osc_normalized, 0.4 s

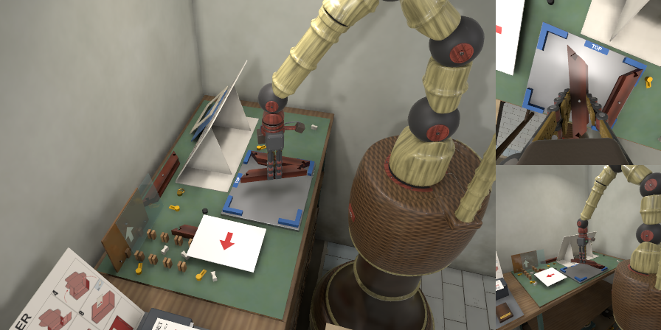R 454 -89 112, -2 -1 -100, 5 -100 1, 31. Base. Camera 576 845 1035, -3 -72 -69, -100 7 -3

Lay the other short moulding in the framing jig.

[0.208, 0.483, -0.112, -0.005, 0.010, -0.470, 1.00, 0.000, 0.000, 0.000]
